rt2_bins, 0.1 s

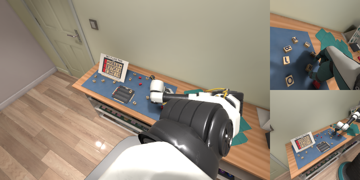R 179 -533 54, 0 -1 -100, -49 -87 0, 19, tips 15 23 125, 15 70 125, 7 44 74, -10 40 66, -21 40 59. Base. Head -47 52. Camera 43 -61 726, 41 -45 -79, -73 -68 0

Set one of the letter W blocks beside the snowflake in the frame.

0 128 128 124 128 128 128 204 128 128 128 128 128 128 128 128 128 128 128 128 128 128 128 128 128 128 128 128
